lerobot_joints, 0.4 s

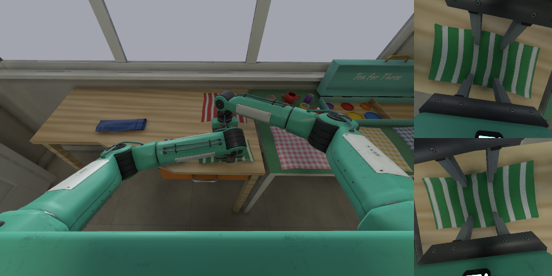R joints 68 18 -87 71 83 -91 -131, 605 -83 757, -27 -4 -96, -8 100 -1, 46. L joints 53 6 -81 94 37 -95 86, 515 -88 758, 28 1 -96, 8 -100 1, 46. Torso joints 612. Base. Head 0 52. Camera 130 -1 1396, 61 0 -79, 0 -100 0
{"right_j1.pos": 68.2, "right_j2.pos": 18.4, "right_j3.pos": -86.7, "right_j4.pos": 71.3, "right_j5.pos": 82.7, "right_j6.pos": -91.0, "right_j7.pos": -131.5, "right_grip.pos": 42, "left_j1.pos": 52.9, "left_j2.pos": 6.2, "left_j3.pos": -80.7, "left_j4.pos": 93.9, "left_j5.pos": 37.1, "left_j6.pos": -94.6, "left_j7.pos": 85.5, "left_grip.pos": 42, "t1.pos": 611.9, "forward.pos": 0.0, "left.pos": 0.0, "turn_left.pos": 0.0, "pan.pos": -0.1, "tilt.pos": 52.0}

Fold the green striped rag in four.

{"right_j1.pos": 67.9, "right_j2.pos": 18.2, "right_j3.pos": -86.8, "right_j4.pos": 70.7, "right_j5.pos": 82.5, "right_j6.pos": -90.8, "right_j7.pos": -131.8, "right_grip.pos": 42, "left_j1.pos": 52.7, "left_j2.pos": 6.3, "left_j3.pos": -80.8, "left_j4.pos": 93.5, "left_j5.pos": 37.0, "left_j6.pos": -94.1, "left_j7.pos": 85.3, "left_grip.pos": 42, "t1.pos": 611.5, "forward.pos": 0.0, "left.pos": 0.0, "turn_left.pos": 0.0, "pan.pos": -0.1, "tilt.pos": 52.0}
